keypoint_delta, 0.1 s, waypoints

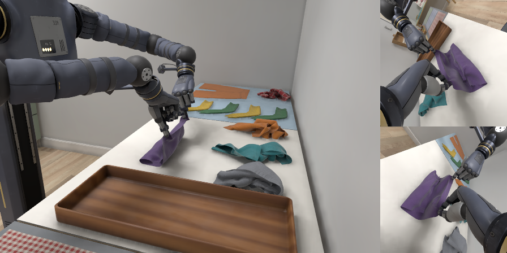R -58 297 769, 28 96 -4, 24 -2 97, 0, tips 15 38 125, 17 51 125, 6 45 63, -10 43 56, -22 42 51. L -9 297 938, 25 96 -11, 32 2 95, 0, tips 15 -39 124, 16 -52 126, 6 -45 63, -10 -43 56, -22 -42 51. Base. Camera 401, 1 34 94, 100 -4 0

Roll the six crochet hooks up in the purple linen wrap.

R459508511523491489525491498t502520492i504481492m500499501r500500499l500500500 L460508513524490492524490492t502482493i504520491m500501501r500500500l501501501 B500500500
